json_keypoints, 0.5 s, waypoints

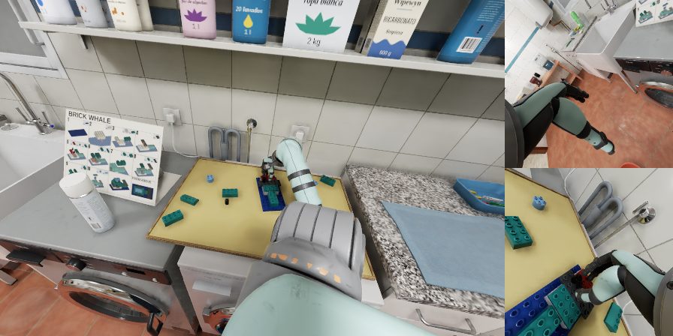R 221 -661 934, -4 3 -100, 72 -69 -5, 25, tips 12 21 105, 20 58 106, 5 58 106. L 541 148 1095, 0 0 -100, -100 0 0, 81, tips 13 10 103, 18 -89 104, 3 -90 105. Base. Head -66 36. Camera 69 -81 1431, 28 -74 -61, -91 -41 7
{"right": {"points": [225.5, -665.4, 1054.0, 205.0, -646.1, 935.2, 237.4, -676.8, 933.1], "thumb": [12.4, 20.7, 104.5], "index": [20.2, 57.8, 105.7], "middle": [4.8, 58.2, 105.9]}, "left": {"points": [540.8, 148.1, 1214.7, 490.3, 148.2, 1094.8, 590.9, 148.2, 1094.6], "thumb": [12.7, 10.3, 103.3], "index": [17.8, -89.0, 104.3], "middle": [3.4, -89.5, 105.3]}, "base": [0.0, 0.0, 0.000], "head": [-1.150, 0.629]}

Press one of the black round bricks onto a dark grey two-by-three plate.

{"right": {"points": [221.4, -663.6, 1040.1, 200.3, -643.4, 921.6, 232.5, -674.0, 919.0], "thumb": [12.4, 21.1, 104.5], "index": [20.0, 58.4, 105.7], "middle": [5.6, 58.0, 105.8]}, "left": {"points": [540.9, 148.0, 1214.6, 490.4, 148.0, 1094.7, 591.0, 148.0, 1094.6]}, "base": [0.1, 0.0, 0.001]}
